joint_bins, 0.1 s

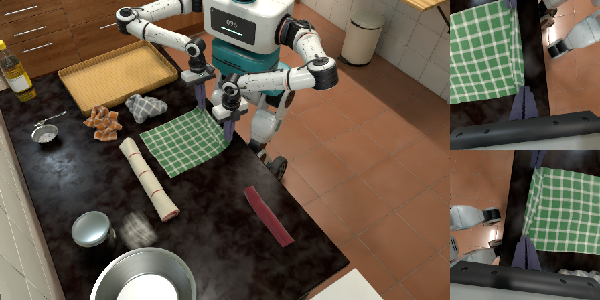R joints 89 27 -97 130 -105 79 38, 315 -36 805, 12 14 -98, 91 -40 5, 2. L joints 108 41 -118 118 92 -68 -39, 399 158 805, 5 -3 -100, -91 40 -5, 2. Torso joints 275. Base. Camera 1216 708 1897, -53 -37 -77, -57 82 0

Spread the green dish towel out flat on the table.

129 129 128 129 129 128 128 0 129 129 129 128 129 127 127 0 128 128 128 128
